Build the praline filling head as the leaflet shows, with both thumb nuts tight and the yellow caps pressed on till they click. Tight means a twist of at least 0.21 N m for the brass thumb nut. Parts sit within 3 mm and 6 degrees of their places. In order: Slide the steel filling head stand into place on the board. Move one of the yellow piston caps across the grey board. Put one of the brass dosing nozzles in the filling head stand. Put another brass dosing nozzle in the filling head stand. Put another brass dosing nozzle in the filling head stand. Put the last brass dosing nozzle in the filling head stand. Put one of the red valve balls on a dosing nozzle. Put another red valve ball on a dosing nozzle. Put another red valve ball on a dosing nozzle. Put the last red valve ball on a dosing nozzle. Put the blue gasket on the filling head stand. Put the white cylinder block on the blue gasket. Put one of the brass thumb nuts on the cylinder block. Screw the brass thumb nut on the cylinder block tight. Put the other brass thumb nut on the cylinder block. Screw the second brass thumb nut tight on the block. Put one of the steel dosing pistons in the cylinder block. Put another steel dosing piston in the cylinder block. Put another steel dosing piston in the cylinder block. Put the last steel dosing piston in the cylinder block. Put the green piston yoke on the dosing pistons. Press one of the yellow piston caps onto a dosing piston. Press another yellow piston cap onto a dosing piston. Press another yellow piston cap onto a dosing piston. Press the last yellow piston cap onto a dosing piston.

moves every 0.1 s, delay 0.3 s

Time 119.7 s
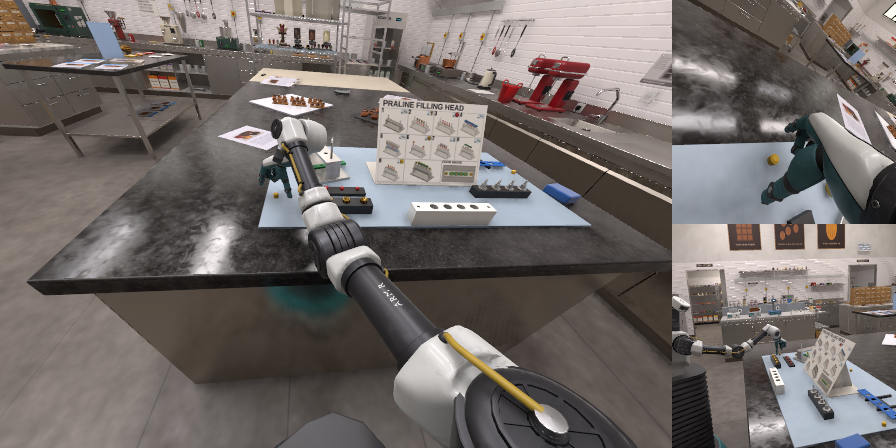C541 R461600406493600502412493548070t515489624i518605624m505545578r490540566l479540559e508579324 E465534

R502485498t501516500i500488501
R508476497500501500500t500514497i500489499
R516469496t500510491i500490490
R528467495500502499500t500511484i500489483
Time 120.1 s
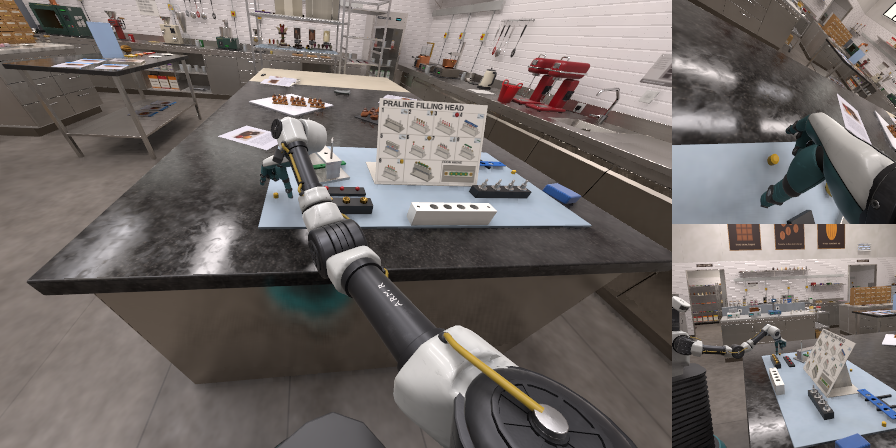C541 R461598406493600502412493548058t515497624i515597626m506544575r490540566l479539560e508578324 E465534

R538470493500503498500t501510486i501490485
R546479491499504498500t501511491i502490492
R550486491499504499500t500501499i500500501m500500499
R552492491499504499500t501506498i501495498m500500497r500501498l500501498
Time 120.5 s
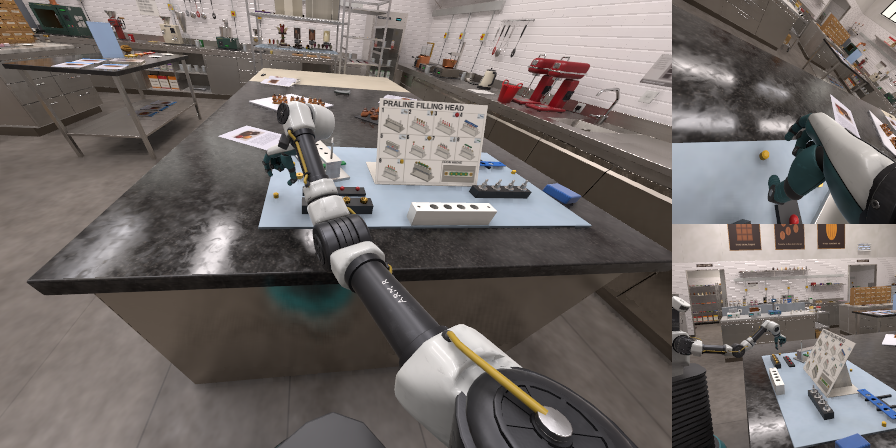C541 R469587405494600502413493549033t516514612i515580612m506544575r490540566l479539560e513577326 E465534

R552495491499504498500t500500499i500497498m501500500r499500500l500501500
R552496491499504498500t500505498i501492496m500500499r500500499l500500499
R552497491499504498500t500498500i500499500m500500501r500500501l500499501
R552498491499504499500t500503500i500496500m500500499r500500499l500500499
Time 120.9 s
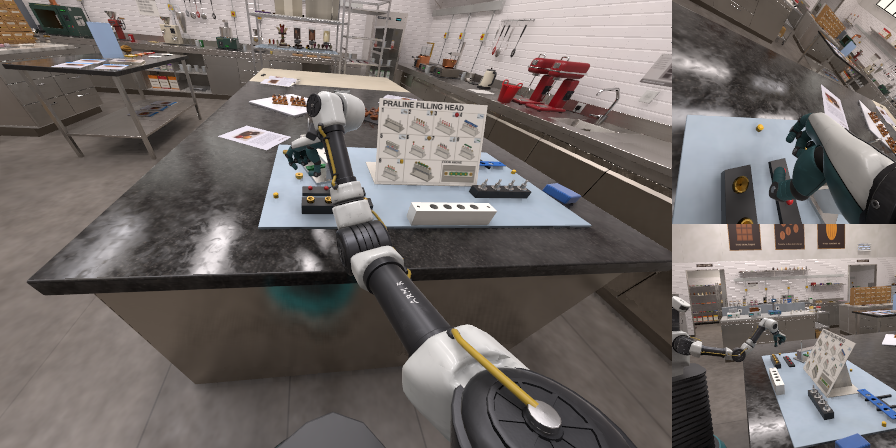C541 R489583402496600502416495554023t517521606i517573608m506544573r490540565l479539559e527583328 E465534

R552499491499504499500t500500501i499502502m500500501r500500501l500500501
R550502491499504499500t500502500i500498500r500501500l501500500
R547505492499504498500t500499500i499503500r500500501l500500501
R539510493499503499500i500502500
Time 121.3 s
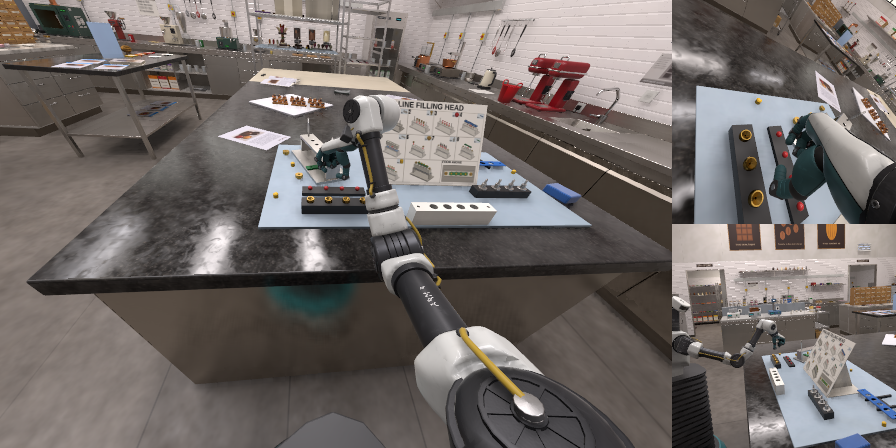C541 R510582399498600502419497559019t516523606i517569607m506544573r490540565l479539559e547587327 E465534

R529515494499502499500
R518517496
R509515497
R503509498
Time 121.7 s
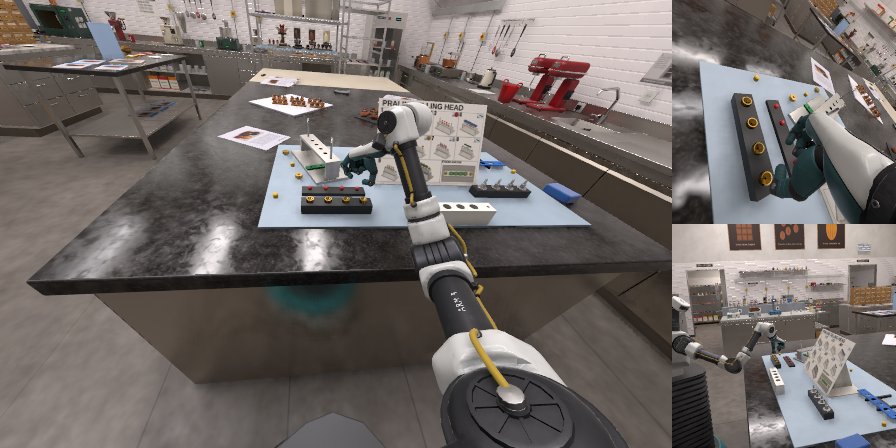C541 R525585396500600501422499563020t516522606i517571607m506544574r490540566l479539560e563587324 E465534

hold
hold
hold
R499509499500501500500
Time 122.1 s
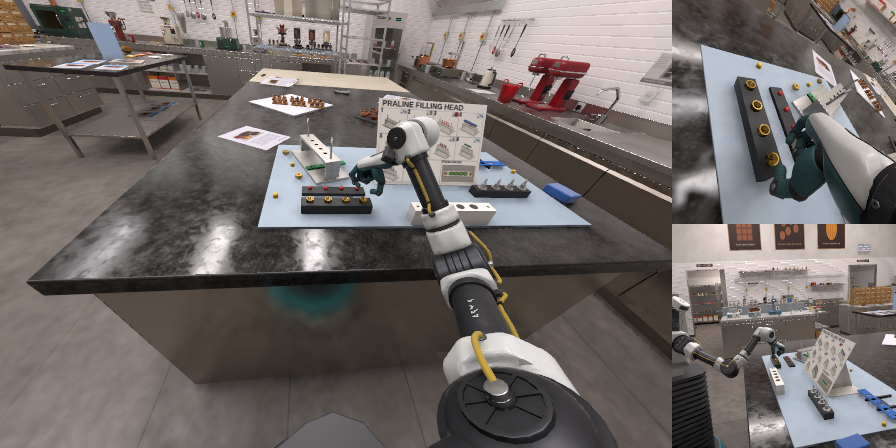C541 R531591395500600500423500563021t516522606i517571608m506544574r490540566l478539560e572587319 E465534

R498519499
R498524499
R499519499
R500512498
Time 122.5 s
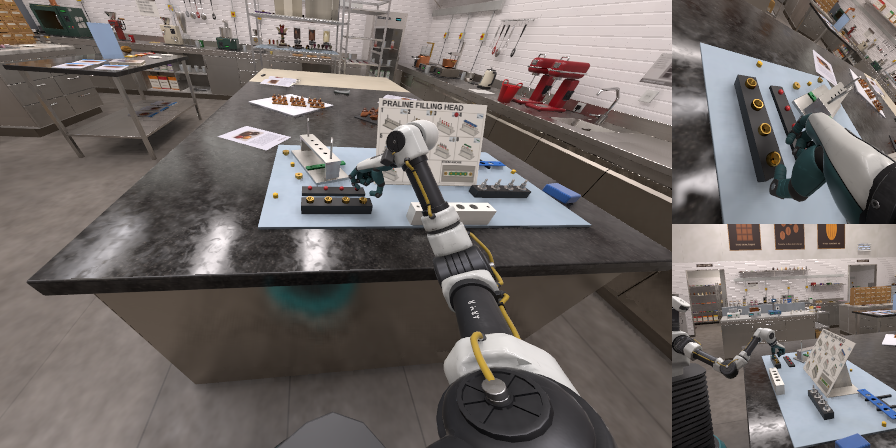C541 R531594396500600500423500564021t516522606i517571608m506544574r490540566l478539560e573588319 E465534

R500505498
hold
hold
hold
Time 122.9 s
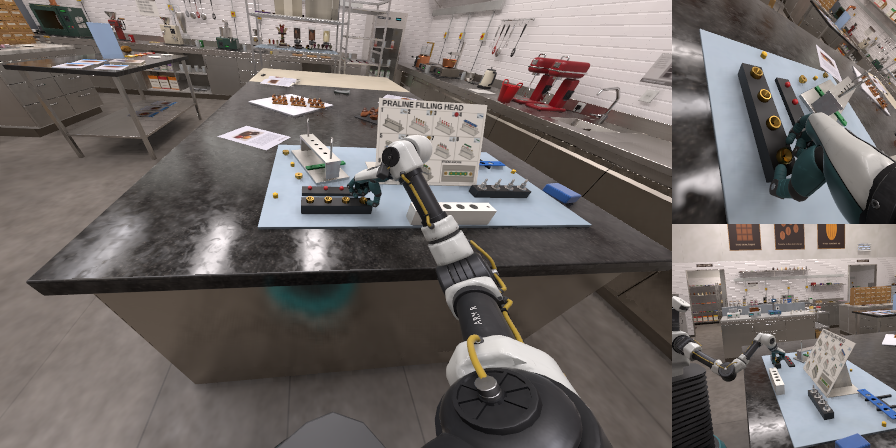C541 R530601396500600500423500564021t516522606i517572607m506544574r490540566l478539560e575591316 E465534

Rt501505500i500496501
hold
Ri500496500
Ri500495500
Rt500502500
Rt499497500i500496501
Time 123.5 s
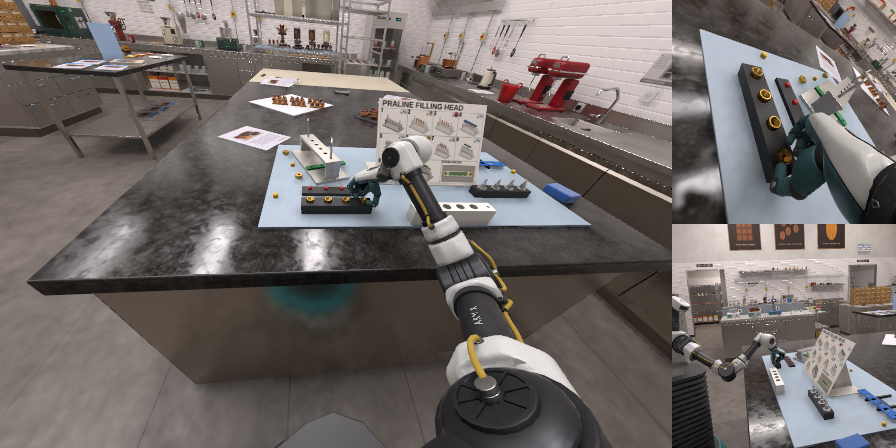C541 R530601396500600500423500564015t517526606i517568607m506544574r490540566l478539560e575591316 E465534

Ri500496501
Ri501496500
Ri500495500
Rt500499500i500496500
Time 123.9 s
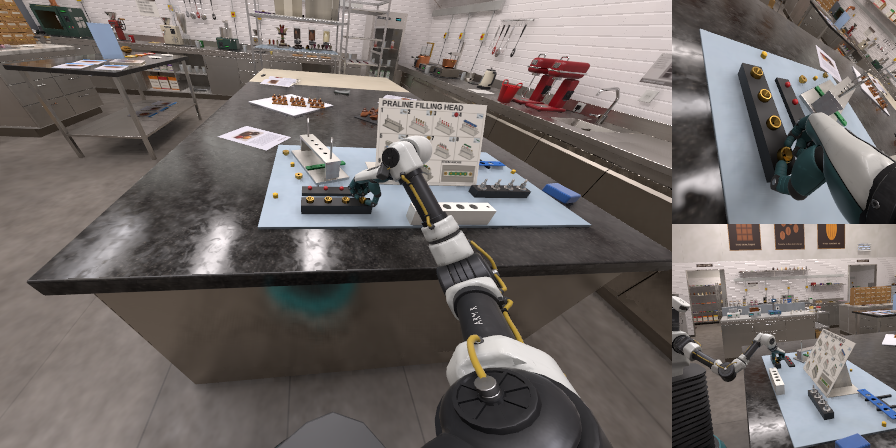C541 R530601396500600500423500564013t517526606i518564607m506544574r490540566l478539560e575591317 E465534

Rt501501500i500500501
Rt500503499i500498499m500500499r500500499l501500499
Rt501506499i501496498m500500497r500500497l501500497
hold
Ri501495498m500500497r500500497l501500497
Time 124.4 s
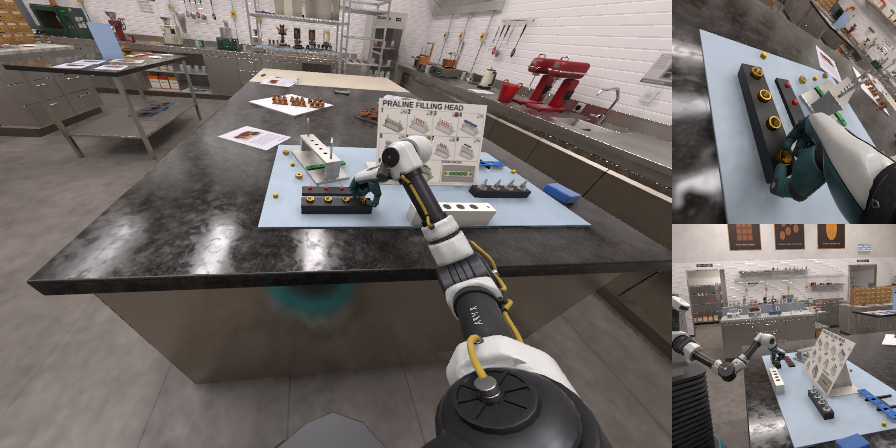C541 R530601396500600500423500564013t517524606i518560608m506544574r490540566l478539560e575591316 E465534

Rm500500497r500500497
Rm500500497r500500497l500500498
Rm500500497r500500497l500500498
hold
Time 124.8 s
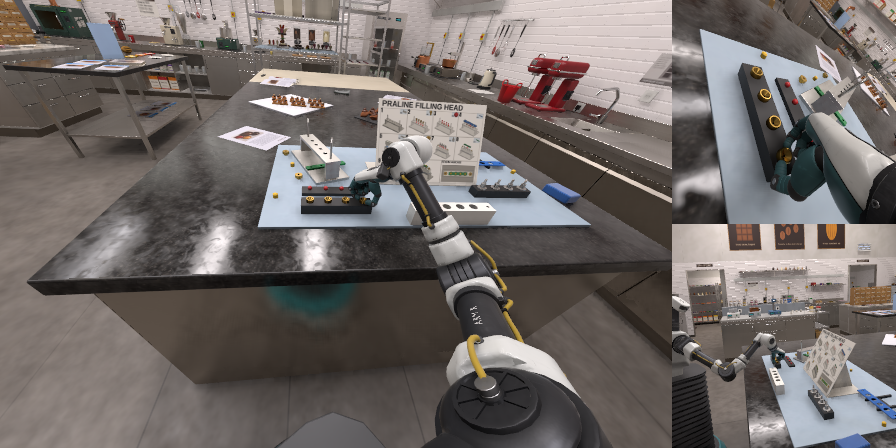C541 R530601396500600500423500564010t518527607i518561608m506544570r490540562l479539556e575591317 E465534

Rt499502498m500500497r500501497l500501498
R500495499
R500489499m500500497l500501498
R500476499
R500466498501502500500m500501498r499501499l500501499
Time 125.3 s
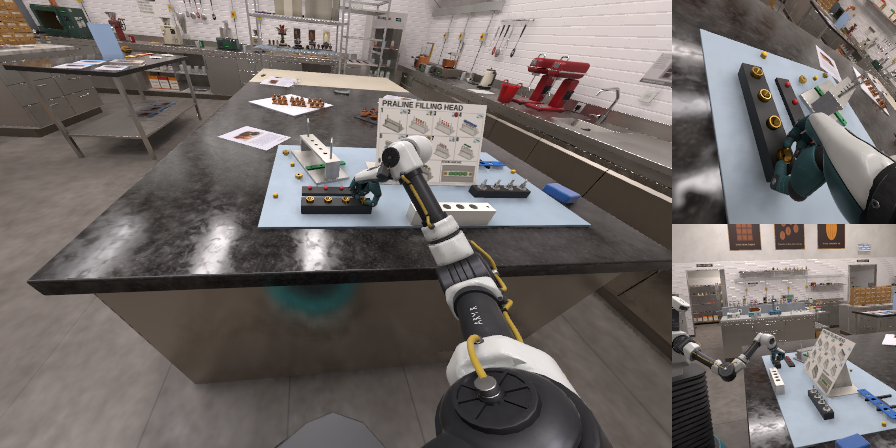C541 R530601396500600500423500564010t518527607i518561608m506544566r490540558l479540553e575591317 E465534

R504461501501508500500
R509463505501514501500
R512468508501519501500r500502499
R513473508501520501500
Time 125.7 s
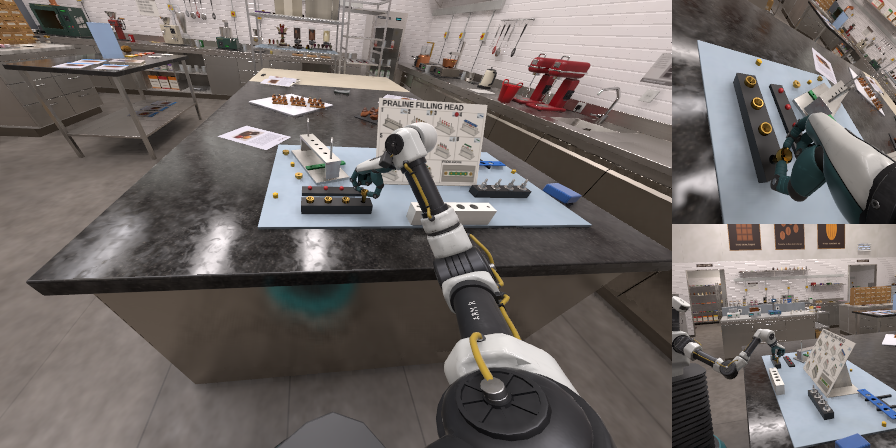C541 R531590396500600501426500567011t517527606i518562608m506545563r490541557l478541551e572588320 E465534

R512475508501520500500
R512476508501520500500
R511477508501520500500
R512478508501520500500
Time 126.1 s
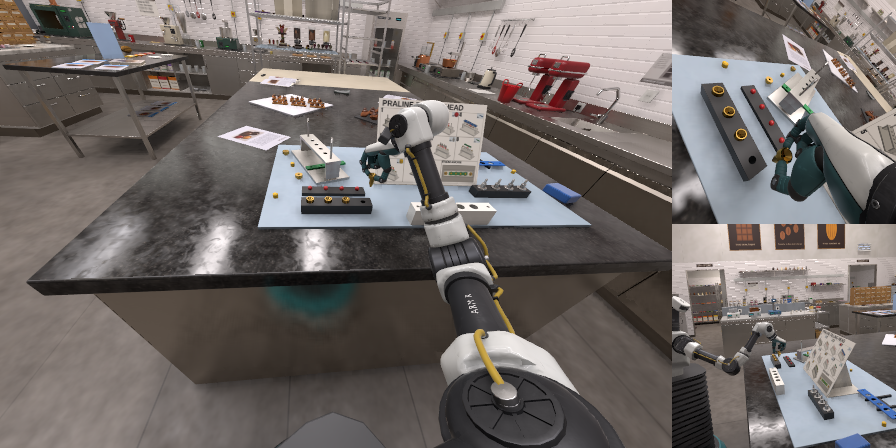C541 R536579400499600502446498584011t517527606i518562608m506545562r490543556l478541551e568584323 E465534

R512479508501520500500
R512480508501520500500
R512480508502520499500
R512481508502519499500
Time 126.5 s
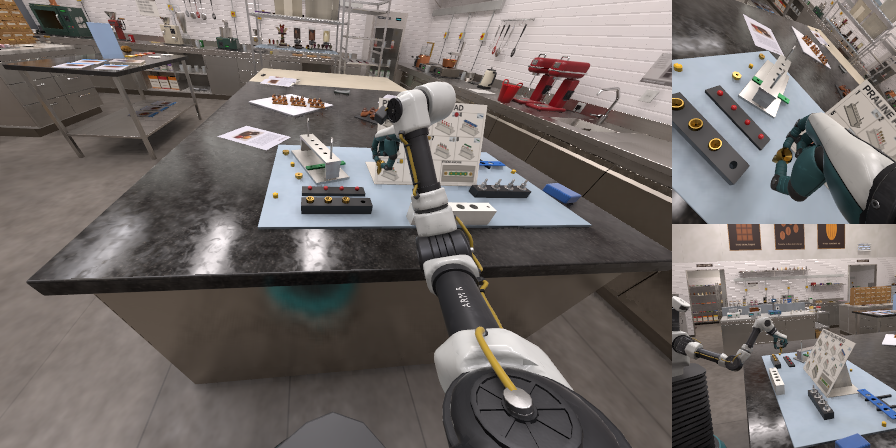C541 R541571404499600503472497596011t517527606i518562608m506545562r490543556l478541551e560582326 E465534

R511482508502520499500
R512483508501520500500
R511484508501520500500
R512484508501520499500
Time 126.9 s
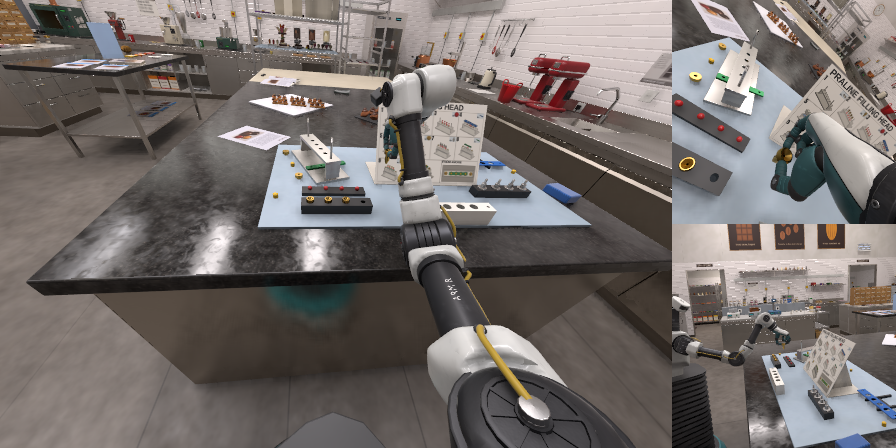C541 R546565407500600505495495600011t517527606i518562608m506545562r490543556l478541551e553578329 E465534

R511486508501520499500
R511488508502519499500
R510491507502518498500
R509495505501515498500
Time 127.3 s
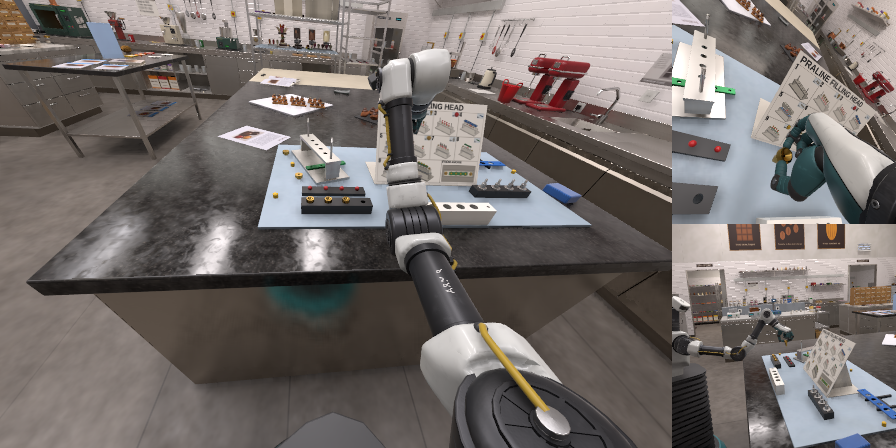C541 R551559412501600506527494596011t517527606i518562608m506545562r490543556l478541551e543570332 E465534

R507501504501512499500i501493496
R505506502501508500500
R503505501
R501501499500502499500
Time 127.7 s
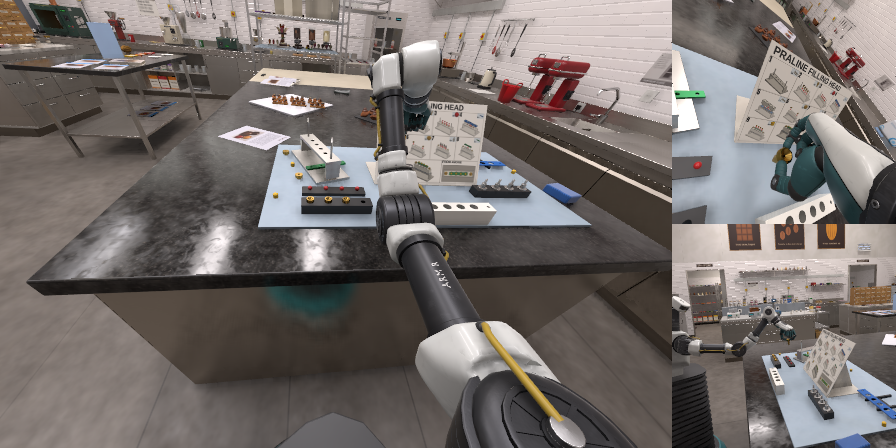C541 R555557415504600507547492588011t517527606i518561608m506545562r490543556l478541551e538566333 E465534

hold
R499498498500500500500
R499498498
hold
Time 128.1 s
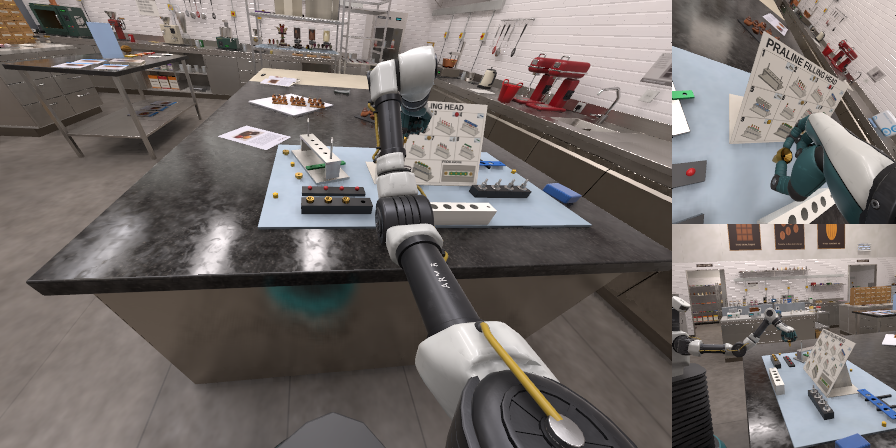C541 R556559415505600507550492586011t517527606i518561608m506545562r490543556l478541551e538567333 E465534

B502497503
B508490513
B517479527
B527468541
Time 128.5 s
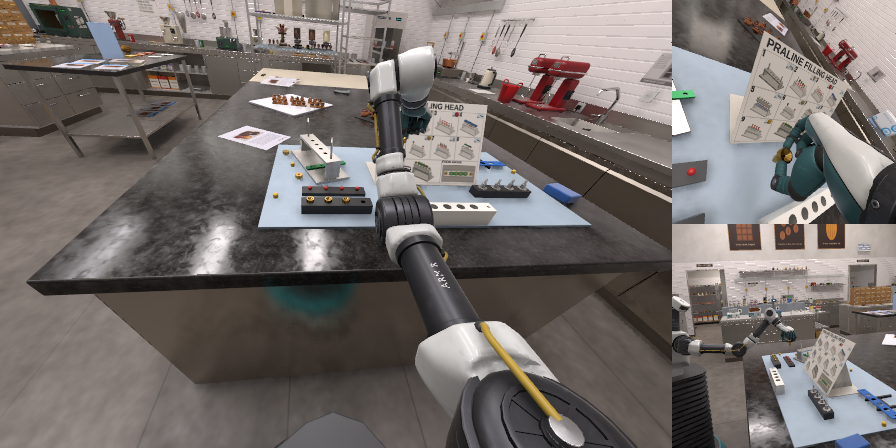C540 R556559416504600507550492586011t517527606i518561608m506545562r490543556l478541551e538567333 E465534

B534459551
B540453559
B542451563
B541453562
